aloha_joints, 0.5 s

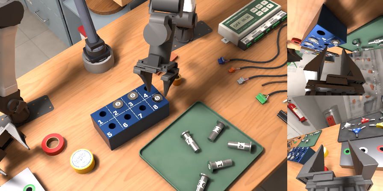R joints -62 -26 168 20 12 120, 283 -348 127, 89 40 -20, 37 -91 -18, 75. L joints 47 -13 127 29 87 -4, 275 61 96, 38 -47 -80, 79 61 1, 45. Camera 836 -254 907, -55 27 -79, 51 86 -7
[0.824, -0.225, 2.216, 0.503, 1.526, -0.077, 0.60, -1.081, -0.461, 2.924, 0.350, 0.212, 2.094, 1.00]

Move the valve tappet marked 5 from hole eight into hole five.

[0.824, -0.175, 2.237, 0.455, 1.523, -0.069, 0.60, -1.081, -0.461, 2.924, 0.350, 0.212, 2.094, 1.00]
